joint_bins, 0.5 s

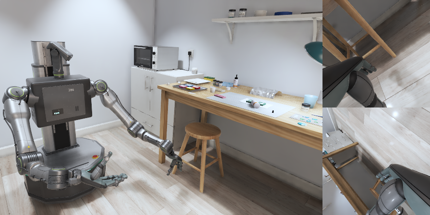R joints 48 8 63 82 -74 98, 795 13 569, 3 92 39, 30 37 -88, 114, tips 18 -13 147, 26 125 148, 5 124 149, -15 125 145, -33 123 122. L joints 23 30 66 0 -89 86, 617 594 190, 1 -14 -99, 1 -99 14, 114, tips 18 13 147, 25 -119 150, 5 -125 149, -15 -125 144, -33 -119 124. Torso joints 250. Camera 1541 -385 1135, -71 63 -31, 65 76 4

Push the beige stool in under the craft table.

done
